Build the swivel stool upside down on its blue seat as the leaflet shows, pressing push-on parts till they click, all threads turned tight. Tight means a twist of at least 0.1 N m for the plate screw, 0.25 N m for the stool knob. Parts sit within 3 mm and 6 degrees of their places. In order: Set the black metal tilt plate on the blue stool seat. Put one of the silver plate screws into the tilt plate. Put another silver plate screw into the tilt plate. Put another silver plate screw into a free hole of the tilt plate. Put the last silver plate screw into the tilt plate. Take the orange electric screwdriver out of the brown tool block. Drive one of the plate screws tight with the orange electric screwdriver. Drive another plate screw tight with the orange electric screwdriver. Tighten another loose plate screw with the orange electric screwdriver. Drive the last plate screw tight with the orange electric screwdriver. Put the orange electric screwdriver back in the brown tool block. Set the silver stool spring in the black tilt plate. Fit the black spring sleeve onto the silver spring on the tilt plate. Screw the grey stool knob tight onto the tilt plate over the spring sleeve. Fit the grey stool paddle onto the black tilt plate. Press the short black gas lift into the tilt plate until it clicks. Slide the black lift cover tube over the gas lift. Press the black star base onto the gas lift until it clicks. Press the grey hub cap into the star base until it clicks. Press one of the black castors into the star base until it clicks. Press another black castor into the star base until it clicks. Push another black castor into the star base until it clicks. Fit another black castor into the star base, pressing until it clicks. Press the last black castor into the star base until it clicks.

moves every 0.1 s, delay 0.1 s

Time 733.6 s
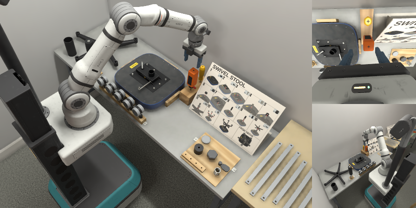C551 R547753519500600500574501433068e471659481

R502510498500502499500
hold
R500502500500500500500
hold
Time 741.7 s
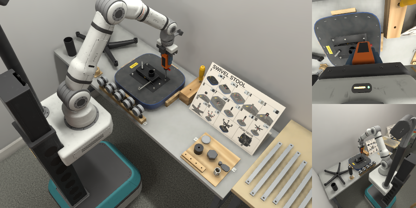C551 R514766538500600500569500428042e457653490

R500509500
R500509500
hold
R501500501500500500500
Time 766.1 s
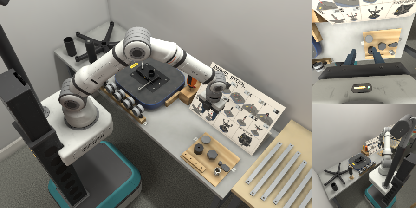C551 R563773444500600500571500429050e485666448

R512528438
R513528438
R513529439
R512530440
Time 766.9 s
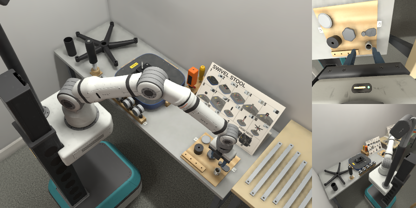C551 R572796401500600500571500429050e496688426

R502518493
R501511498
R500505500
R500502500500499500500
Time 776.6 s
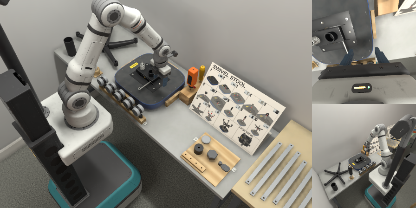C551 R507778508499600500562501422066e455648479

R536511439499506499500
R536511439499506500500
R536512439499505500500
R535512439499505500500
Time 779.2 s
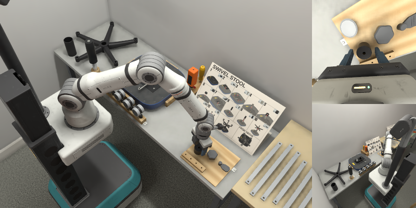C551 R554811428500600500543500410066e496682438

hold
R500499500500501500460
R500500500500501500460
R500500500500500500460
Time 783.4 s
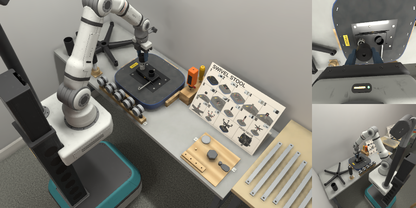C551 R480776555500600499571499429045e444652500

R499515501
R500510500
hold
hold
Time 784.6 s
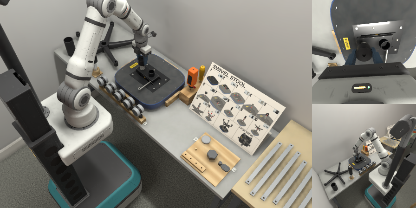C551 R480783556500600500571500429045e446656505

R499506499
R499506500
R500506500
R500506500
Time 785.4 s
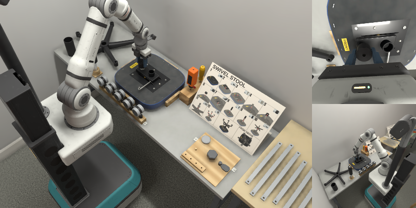C551 R479788556500600500571500429045e447658507

R500506499
R500506499
R499506500
R499505500
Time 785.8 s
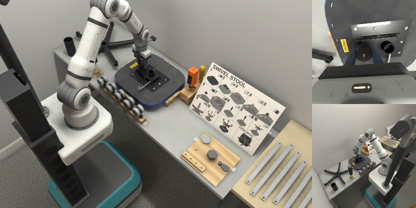C551 R480791556500600500571500429045e448660508

R499505500
R500506499
hold
hold
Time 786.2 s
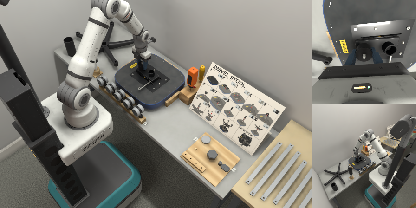C551 R480793556500600500571500429045e449661509

R500500500
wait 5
R500500499500499500515
hold
hold
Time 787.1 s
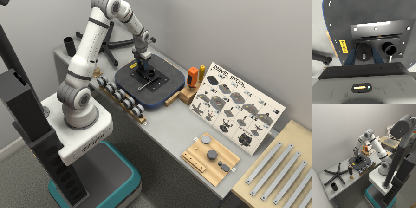C551 R480793556500600500571500430056e449661509

hold
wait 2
R499493500
R500486500
R500476500
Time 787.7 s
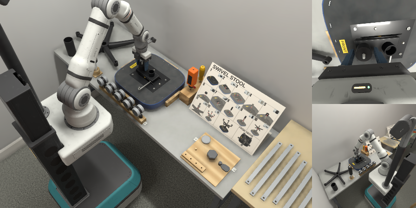C551 R480792556500600500571500430060e448660508

R501470499
R506467491500498500500
R514469479500496500506
R525477462500493500500
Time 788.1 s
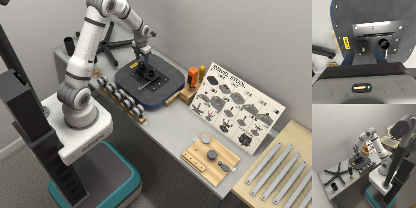C551 R481780553500600500573500431060e445653500

R533486450500491500500
R538495443500489500500
R539501441499487500500
R539505440499486500500
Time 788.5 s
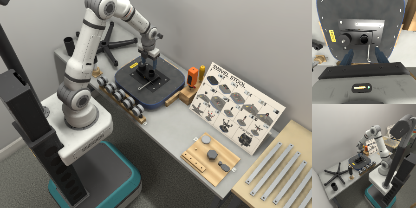C551 R492775537500600501580500440066e448649490

R539507441500485500500
R539508441500484500500
R539509441499483499500
R539510441499483499500
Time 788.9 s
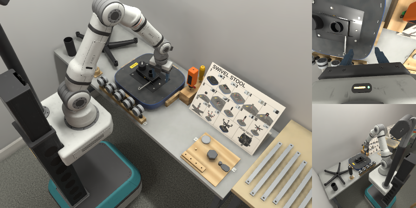C551 R510777510499600501592501460066e459649478

R539511441499483500500
R539511441500483500500
R540511441500482499500
R539510441500482499500
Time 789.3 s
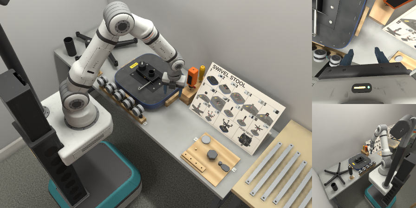C551 R524781489499600501598501480066e467652470

R540511441499482499500
R540511441499483500500
R540511441499483500500
R540511441500484499500
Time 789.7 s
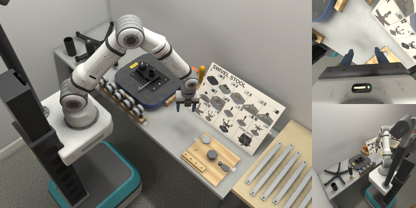C551 R539785465500600501600500504066e477659458

R540512442500485499500
R539514442499486499500
R539516442499487500500
R536520445499489500500
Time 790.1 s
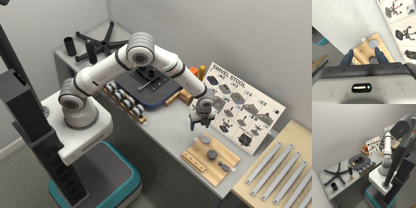C551 R557790439500600500596500528066e490672443

R533525451500490499500
R523526466500493499500
R514524479500496499500
R507518491499498499500
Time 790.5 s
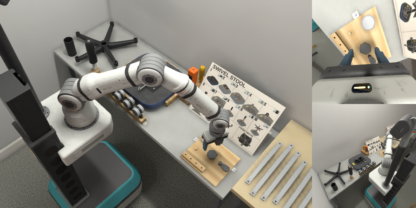C551 R568798422500600501592500539066e496683435

R503513497
R501507500
R500503500500500500500
R500500500
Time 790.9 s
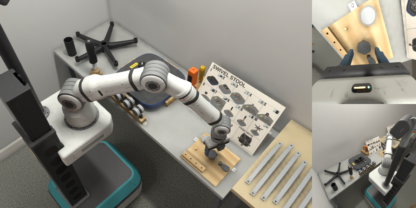C551 R570804420500600500591500540066e499688434

hold
hold
R500508500
R500515499500501500500
R499520499
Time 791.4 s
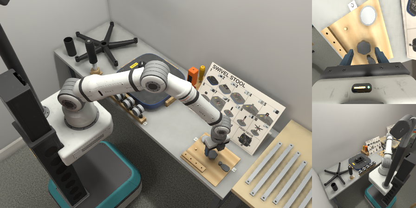C551 R570805420500600500591500540066e499689434

R500518500
R500512500
hold
hold
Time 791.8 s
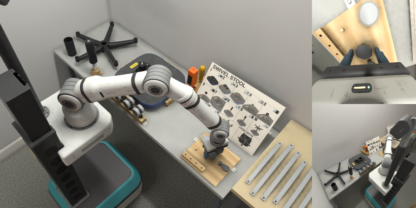C551 R570812420500600500592500540066e501693434

R499499500500500500460
R500500500500500500460
R500500500500500500460
R500499500500500500460
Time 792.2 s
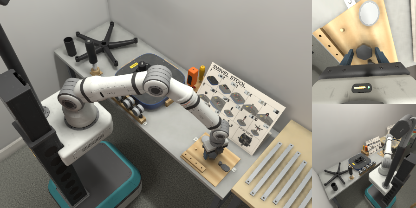C551 R570812420500600500592500540062e501693433

R500499500500500500460
R500500500500500500460
R500500500500500500490
R500500500500500500490
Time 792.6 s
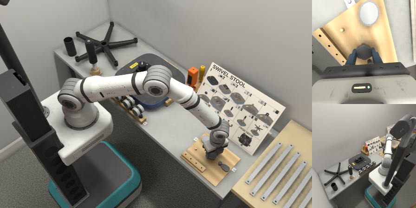C551 R570812420500600500592500540043e501693433

R500500500500500500490
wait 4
R500493500
R499485502
R494472509500496500500
R486464520500492500500
R476462534500488500500
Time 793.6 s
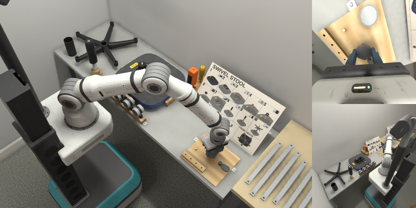C551 R569807421500600500591500541043e499689434

R468467546500485500500
R464474552500482501500
R462478554500480501500
R462481555501478501500
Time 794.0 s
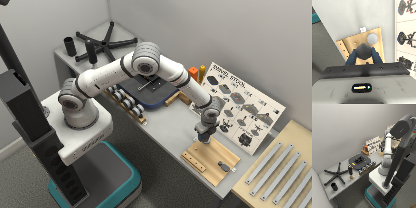C551 R557793438501600500581500559043e490672444

R461482555501477500500
R462482555500476500500
R461482555500475501500
R462482555500474501500
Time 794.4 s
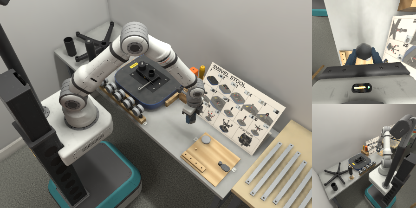C551 R542786460501600500559500581043e479660456

R462483554501474501500
R462483554501474500500
R462483555501474500500
R463483555500473501500
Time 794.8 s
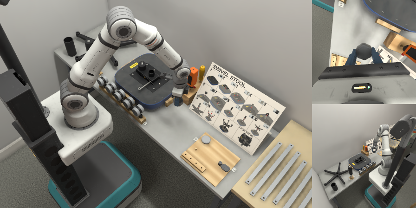C551 R524778484501600500522500598043e464650468

R463484556500473501500
R462486556500474501500
R461486556501475500500
R462487556501476500500
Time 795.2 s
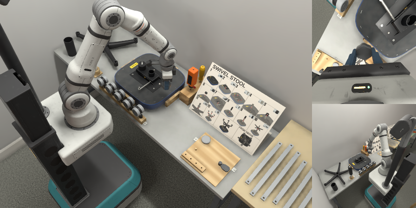C551 R511773504500600499490501599043e455647475

R462489557501477501500
R461492558500479501500
R461496557500480501500
R462502555500483501500
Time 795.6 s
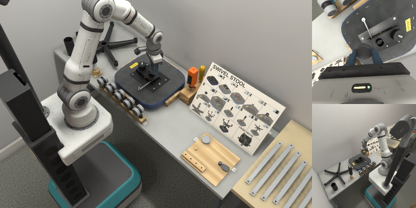C551 R495769526501600500459501591043e446645483

R466508550501485501500
R475515538501489500500
R485519523501493500500
R494517510
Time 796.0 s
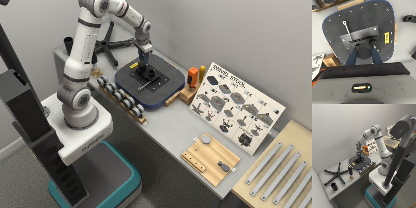C551 R481772547500600500440501580043e442649495

R499512504
R499506501500499500500
hold
hold
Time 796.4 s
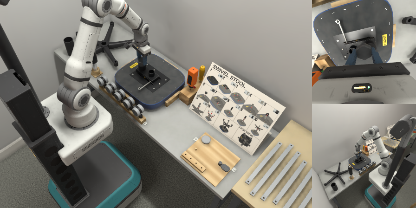C551 R480777549500600500438500578043e443651497

hold
hold
R500500510500499500500
R499502518500497500500
R498505519500496500500
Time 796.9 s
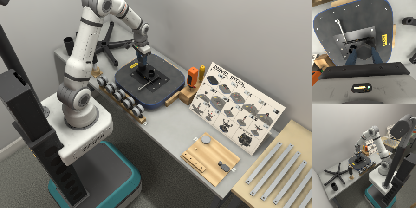C551 R480777550500600500438500578043e443651498

R499506514500496500500
R500503507501497500500
R500501503
hold
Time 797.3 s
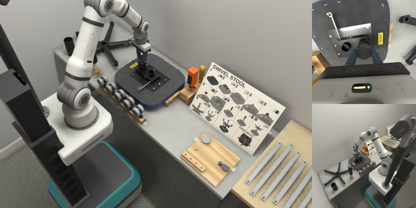C551 R480779556500600500434500575043e444654502

hold
hold
R500501500
R499503499
R499505500
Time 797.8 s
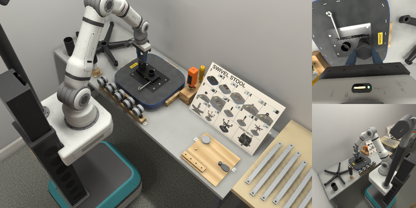C551 R480779556500600500433500575043e444654502

R499506500
R500506500
R500507500
R500506500
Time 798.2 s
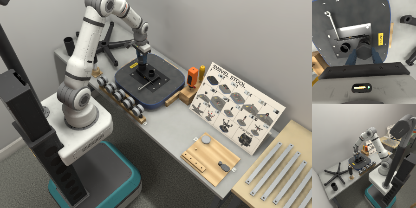C551 R479781556500600500433500575043e445655503

R499505500
hold
R499504500
R500500500500500500500
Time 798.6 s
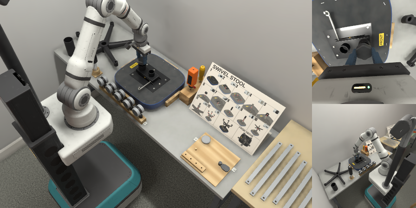C551 R480782556501600500433500575043e445655504

hold
hold
hold
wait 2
R499500500500523500500
